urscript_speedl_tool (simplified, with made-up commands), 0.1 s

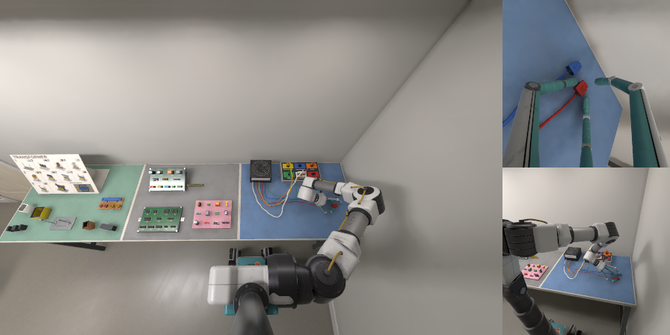R 542 1170 383, 81 59 -2, 27 -41 -87, 41, tips 0 -27 199, 23 13 200, -23 14 200. Base. Camera 1196, 0 87 49, 100 1 0

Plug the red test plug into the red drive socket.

speedl(in_tool([0.000, 0.000, 0.000, 0.00, 0.00, 0.00]), a=5)
rq_move(195)
set_thumb([0.000, 0.000, 0.000])
set_index([0.000, 0.000, 0.000])
set_middle([0.000, 0.000, 0.000])
set_base([0.000, 0.000, 0.00])
